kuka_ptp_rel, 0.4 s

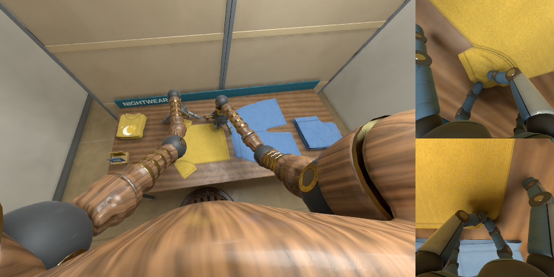R joints 33 25 -56 78 20 -92 66, 669 -194 18, 0 0 -100, 70 -71 0, 0, tips 0 -8 176, 115 0 177, 0 10 175, -115 0 177. L joints -33 40 48 51 -29 -83 -4, 761 97 20, -2 0 -100, -100 1 2, 21, tips 0 21 179, 146 0 158, 0 -20 178, -146 0 158. Torso joints 546. Base. Camera 100 -12 969, 44 -7 -89, -16 -99 0

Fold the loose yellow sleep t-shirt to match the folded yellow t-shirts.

R: PTP_REL {A1 0.06, A2 -0.05, A3 -0.02, A4 0.09, A5 -0.05, A6 -0.03, A7 -0.01}
L: PTP_REL {A1 -0.64, A2 -0.59, A3 0.15, A4 1.17, A5 0.35, A6 -0.47, A7 -0.09}
L: GRIP(0.0)
L: SET_thumb({thumb_x 0.0, thumb_y -21.9, thumb_z -14.4})
L: SET_index({index_x -10.4, index_y 0.0, index_z 8.0})
L: SET_middle({middle_x 0.0, middle_y 29.4, middle_z -22.0})
L: SET_ring({ring_x 10.3, ring_y 0.0, ring_z 7.8})
